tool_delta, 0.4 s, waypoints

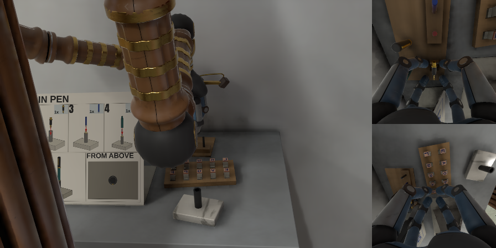R -37 535 1026, 0 100 0, -83 0 -56, 22, tips 0 -21 179, 21 0 179, 0 21 179, -21 0 179. L -153 649 1167, 0 100 -1, 56 0 -83, 47, tips 0 33 179, 33 0 179, 0 -33 179, -33 0 179. Base. Camera 674, -3 45 89, 100 7 0

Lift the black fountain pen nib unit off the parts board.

R500500499500500500499t500500500i500500500m500500500r500500500 L501502495500500501479t500488499i488500498m500512498r512500498 B500500500
